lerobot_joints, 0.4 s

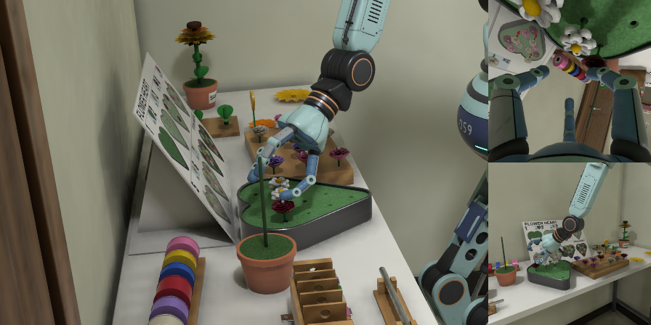R joints -17 40 108 0 -28 -84, 620 204 899, 75 25 -61, -23 97 12, 67, tips 0 -44 147, 32 20 146, -38 22 147. Torso joints 278. Base. Camera 1030 1393 1442, -28 -89 -37, -94 33 -8
{"j1.pos": -17.0, "j2.pos": 39.6, "j3.pos": 108.3, "j4.pos": 0.1, "j5.pos": -27.6, "j6.pos": -84.4, "grip.pos": 47, "thumb_x.pos": 0.0, "thumb_y.pos": -43.7, "thumb_z.pos": 146.6, "index_x.pos": 31.9, "index_y.pos": 19.5, "index_z.pos": 146.4, "middle_x.pos": -38.0, "middle_y.pos": 21.6, "middle_z.pos": 146.6, "t1.pos": 277.6, "forward.pos": 0.0, "left.pos": 0.0, "turn_left.pos": 0.0}

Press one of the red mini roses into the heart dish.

{"j1.pos": -13.8, "j2.pos": 30.2, "j3.pos": 112.4, "j4.pos": 1.7, "j5.pos": -13.3, "j6.pos": -86.4, "grip.pos": 57, "thumb_x.pos": 0.0, "thumb_y.pos": -43.7, "thumb_z.pos": 146.6, "index_x.pos": 46.7, "index_y.pos": 24.4, "index_z.pos": 147.3, "middle_x.pos": -38.0, "middle_y.pos": 21.5, "middle_z.pos": 146.5, "t1.pos": 277.6, "forward.pos": 0.0, "left.pos": 0.1, "turn_left.pos": 0.0}
